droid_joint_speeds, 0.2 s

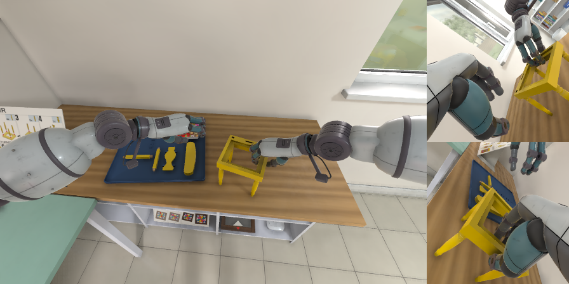R joints 114 61 -117 120 79 -19 -20, 612 -134 154, 28 10 -95, 23 96 17, 25, tips 21 36 153, 30 81 155, 5 81 155. L joints 50 62 -39 126 73 -28 -30, 631 132 246, 53 -32 -79, -23 84 -49, 46, tips 21 -25 153, 34 -91 154, 9 -91 154. Torso joints 496. Base. Head 6 46. Camera 186 9 684, 69 7 -72, 10 -99 0

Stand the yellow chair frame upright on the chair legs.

[0.00, 0.00, 0.00, 0.00, 0.00, 0.00, 0.00, 0.79, -0.002, -0.023, 0.004, 0.000, 0.013, 0.003, 0.000, 0.010, 0.003, 0.00, 0.00, 0.00, 0.00, 0.00, 0.00, 0.00, 0.61, 0.000, 0.000, 0.000, 0.000, 0.000, 0.000, 0.000, 0.000, 0.000, 0.000, 0.000, 0.000, 0.00, 0.00, 0.00]
